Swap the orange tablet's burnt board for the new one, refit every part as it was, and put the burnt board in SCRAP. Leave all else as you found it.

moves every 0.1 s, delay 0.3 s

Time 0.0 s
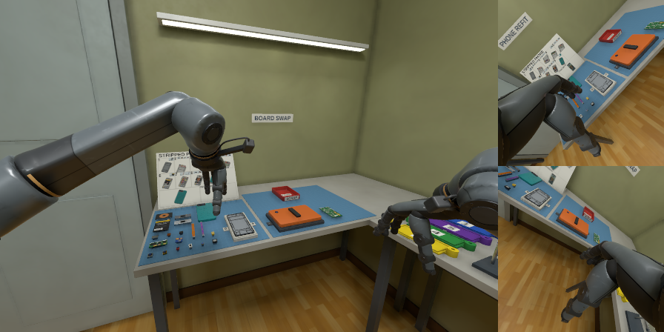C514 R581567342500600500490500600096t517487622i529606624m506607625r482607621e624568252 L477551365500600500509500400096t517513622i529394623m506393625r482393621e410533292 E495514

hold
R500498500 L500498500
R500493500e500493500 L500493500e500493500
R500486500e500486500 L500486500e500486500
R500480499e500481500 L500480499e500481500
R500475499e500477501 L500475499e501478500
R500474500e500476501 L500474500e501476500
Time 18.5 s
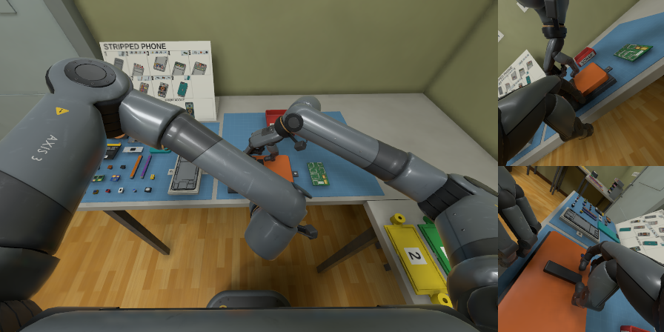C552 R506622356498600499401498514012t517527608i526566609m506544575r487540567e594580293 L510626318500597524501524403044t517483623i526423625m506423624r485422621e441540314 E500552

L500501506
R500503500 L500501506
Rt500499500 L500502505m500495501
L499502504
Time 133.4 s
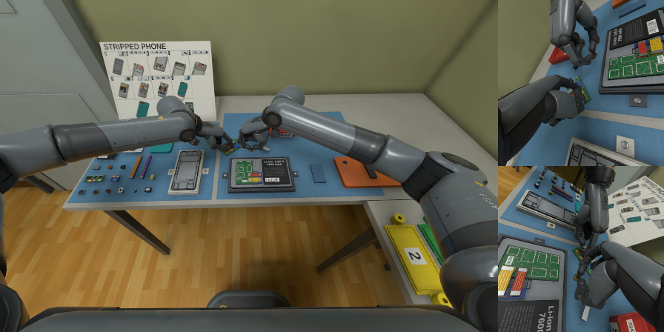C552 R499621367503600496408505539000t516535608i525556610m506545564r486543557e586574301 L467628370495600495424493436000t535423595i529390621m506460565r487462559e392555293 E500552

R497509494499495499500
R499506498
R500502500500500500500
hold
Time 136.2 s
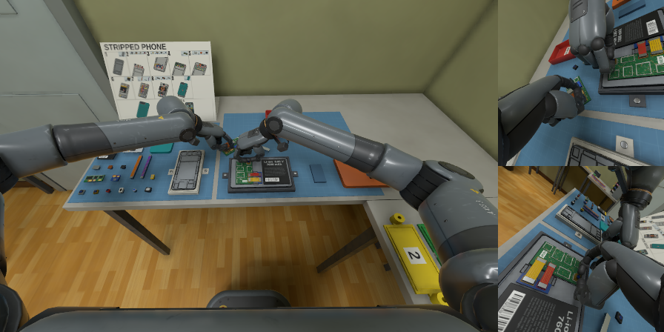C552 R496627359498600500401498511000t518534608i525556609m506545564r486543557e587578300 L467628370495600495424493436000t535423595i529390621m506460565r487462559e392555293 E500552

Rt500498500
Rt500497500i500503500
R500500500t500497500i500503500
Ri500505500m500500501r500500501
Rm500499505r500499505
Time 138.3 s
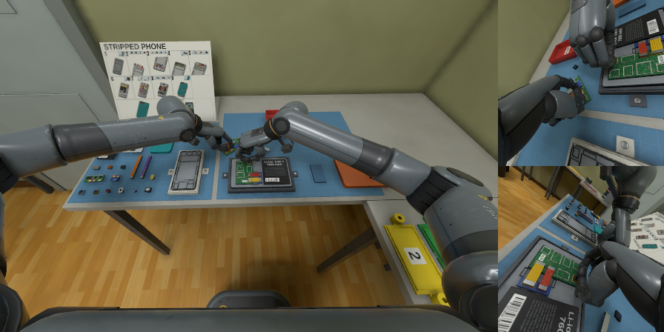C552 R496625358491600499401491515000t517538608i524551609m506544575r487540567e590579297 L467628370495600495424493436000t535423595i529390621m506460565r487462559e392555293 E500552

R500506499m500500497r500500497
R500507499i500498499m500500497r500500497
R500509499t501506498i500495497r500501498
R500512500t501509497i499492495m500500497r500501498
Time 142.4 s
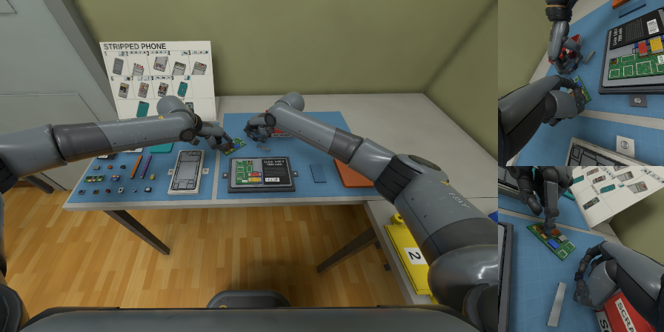C552 R504632392497600501424497564002t517533608i525560609m506544575r487540566e576578304 L467628370495600495424493436000t535423595i529390621m506460565r487462559e392555293 E500552

Rm500500497r500500497
Rt501505498i500496498m500500497r500500497
Ri499495498m500500497r500500497
Rt501506498m500500497r500500497
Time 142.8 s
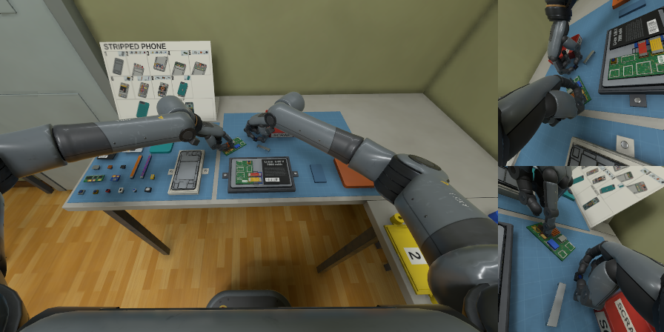C552 R504632392497600501424497564002t517533607i525559609m506544573r487540565e576578304 L467628370495600495424493436000t535423595i529390621m506460565r487462559e392555293 E500552

Ri499494497m500500497
R500500500t501507497i499493497m500500497r500501498
R500499500
R500497500t502508497i500492496m500500497r500501498
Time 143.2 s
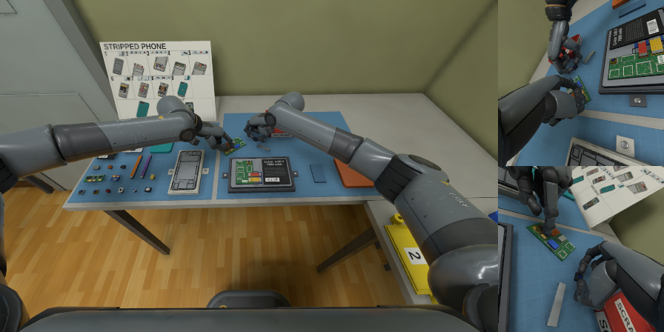C552 R504632392497600501424497564002t517533607i525559609m506544570r487540562e576578304 L467628370495600495424493436000t535423595i529390621m506460565r487462559e392555293 E500552

R500494500
R500491500
R500490500m500501499r500501498e503493502
R500490500
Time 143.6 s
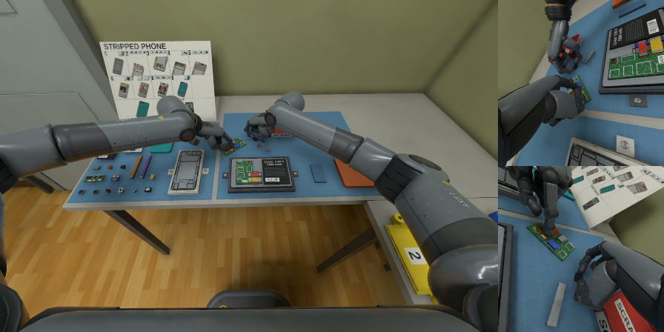C552 R504632392497600501424497564002t517533608i525559609m506544566r487541559e576578304 L467628370495600495424493436000t535423595i529390621m506460565r487462559e392555293 E500552

hold
R500498500
hold
hold
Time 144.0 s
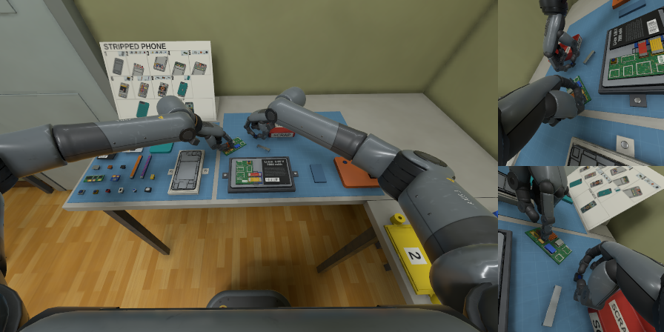C552 R504628392497600501424497564002t517533608i525559609m506545564r487542557e577576305 L467628370495600495424493436000t535423595i529390621m506460565r487462559e392555293 E500552

R502493496500497499500
R502487490499493499500
R496485478499489500500
R488487466498485500500
R482491460497483499500
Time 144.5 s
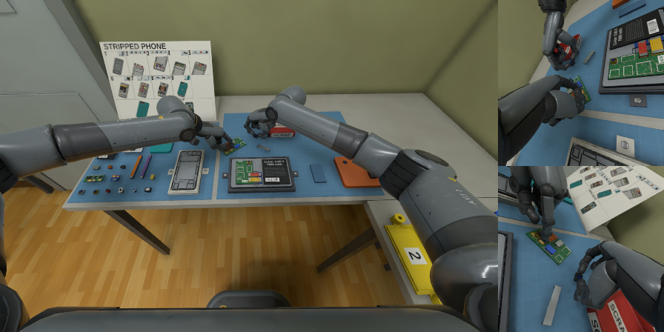C552 R504626391497600501422497563002t517533608i525559609m506545564r486542557e578575305 L467628370495600495424493436000t535423595i529390621m506460565r487462559e392555293 E500552

R479495459497482499500
R477500458497481499500
R477503459497482499500
R480506465497485500500
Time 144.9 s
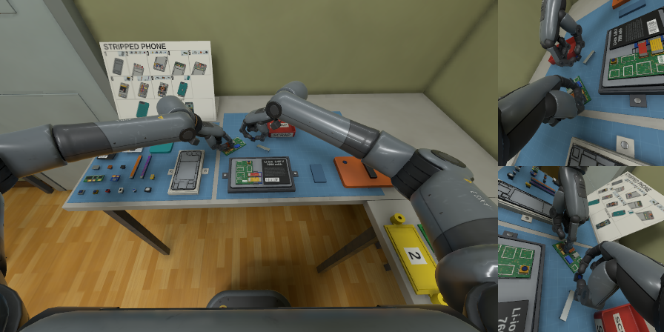C552 R500621379498600499411499546002t517533608i525559609m506545564r486542557e582574304 L467628370495600495424493436000t535423595i529390621m506460565r487462559e392555293 E500552

R484509473497488500500e495502502
R490510484498492500500
R496509495
R499506499500499500500
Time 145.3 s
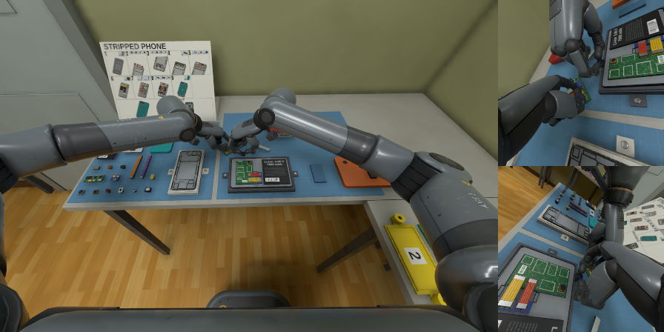C552 R491622361500600495402501521002t517533608i525559609m506545564r486542557e582576303 L467628370495600495424493436000t535423595i529390621m506460565r487462559e392555293 E500552

hold
hold
R500500500498500499500
R501501500497501499500
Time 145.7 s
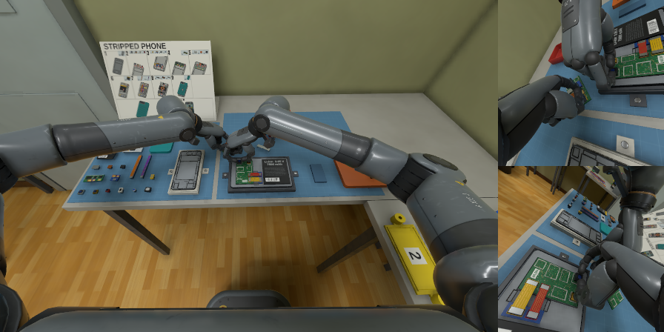C552 R488625357501600494401502514002t517533608i525559609m506545564r486542557e581576303 L467628370495600495424493436000t535423595i529390621m506460565r487462559e392555293 E500552

R501502501498501499500
R501502501
R500502500
R500502499
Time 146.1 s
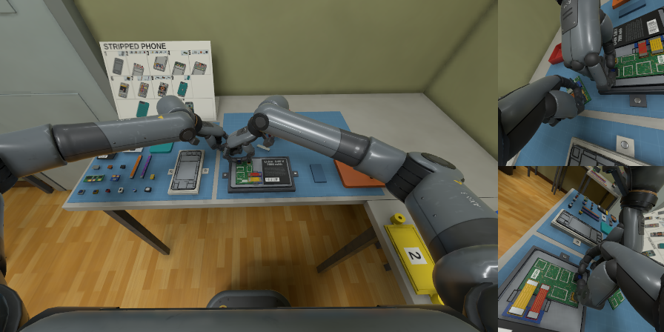C552 R488625357502600492401503514002t517533608i525559609m506545564r486542557e580576304 L467628370495600495424493436000t535423595i529390621m506460565r487462559e392555293 E500552

hold
hold
R500502499504500501500
R501503499507500502500
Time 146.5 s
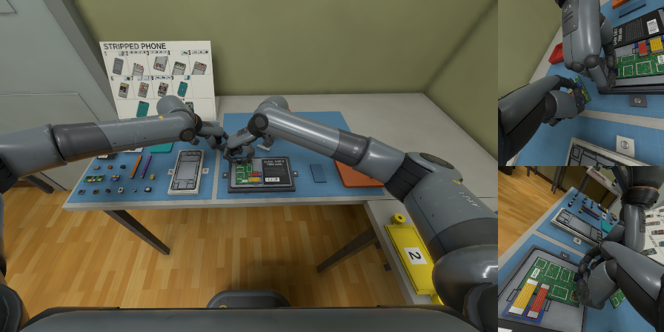C552 R488626357502600491401504515002t517533608i525559609m506545564r486542557e580576304 L467628370495600495424493436000t535423595i529390621m506460565r487462559e392555293 E500552

R501505499506500502500
R501506499504500502500
R501504499
R501501500t502506497i500494497
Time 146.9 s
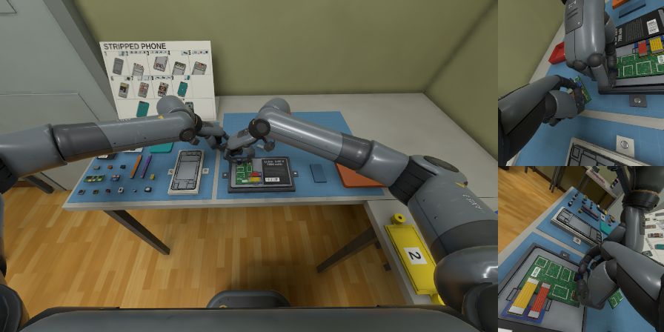C552 R488626357500600497401501515002t517533608i525559609m506545564r486542557e582577303 L467628370495600495424493436000t535423595i529390621m506460565r487462559e392555293 E500552

Rt501502499i500498499
R500501500t500499500i500501500
Rt500498500
Rt500497500i500502500
